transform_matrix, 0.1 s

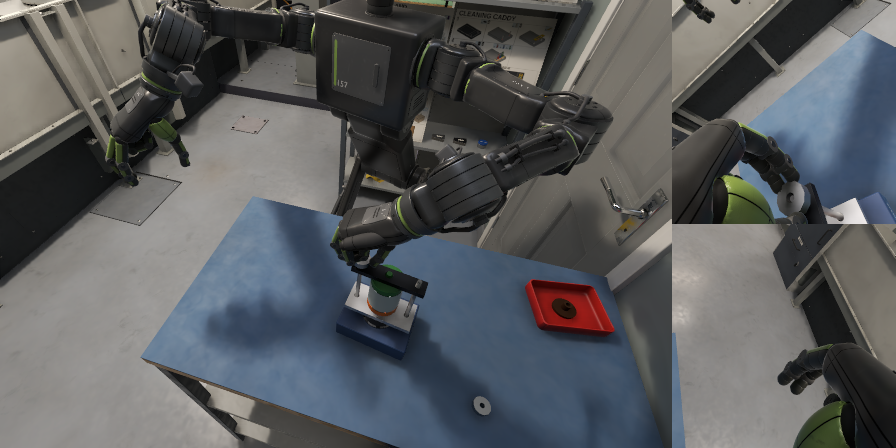R 619 -104 269, -1 0 -100, 92 -40 -1, 75, tips 15 2 125, 24 92 126, 6 91 126, -10 40 66, -22 39 59. L 531 280 206, 1 0 -100, -27 96 0, 23, tips 14 -27 124, 24 -65 126, 6 -64 126, -10 -43 56, -22 -42 51. Base. Camera 828 417 639, -57 -37 -74, -56 83 2
right matrix: 0.401 0.916 -0.011 0.619 0.916 -0.401 -0.002 -0.104 -0.007 -0.009 -1.000 0.269; gripper: 0.075; thumb: 0.015 0.002 0.125; index: 0.024 0.092 0.126; middle: 0.006 0.091 0.126; ring: -0.010 0.040 0.066; little: -0.022 0.039 0.059
left matrix: -0.963 -0.271 0.006 0.531 -0.271 0.963 -0.003 0.280 -0.005 -0.004 -1.000 0.206; gripper: 0.023; thumb: 0.014 -0.027 0.124; index: 0.024 -0.065 0.126; middle: 0.006 -0.064 0.126; ring: -0.010 -0.043 0.056; little: -0.022 -0.042 0.051
base: 0.000 0.000 0.000

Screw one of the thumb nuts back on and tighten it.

right matrix: 0.401 0.916 -0.012 0.619 0.916 -0.401 -0.002 -0.104 -0.006 -0.010 -1.000 0.270; middle: 0.006 0.092 0.125; little: -0.021 0.039 0.059
left matrix: -0.987 0.162 0.000 0.531 0.162 0.987 -0.004 0.279 -0.001 -0.004 -1.000 0.205; gripper: 0.008; thumb: 0.014 -0.034 0.123; index: 0.023 -0.060 0.124; middle: 0.006 -0.059 0.124; little: -0.021 -0.041 0.052
